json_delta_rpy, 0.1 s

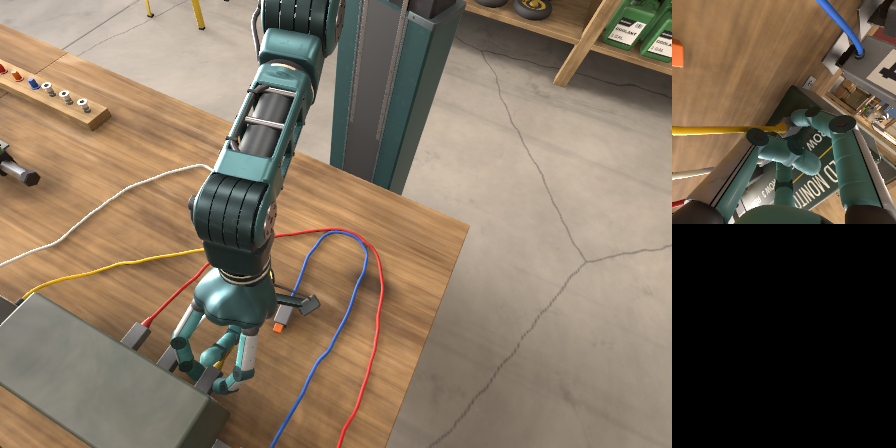R 587 266 923, 68 22 -70, 67 21 71, 26, tips 0 29 106, 16 9 150, -14 8 149. Base. Camera 581 431 1455, -43 -32 -84, -67 74 6

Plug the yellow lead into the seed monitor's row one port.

{"arm": {"grip": 0.07}}
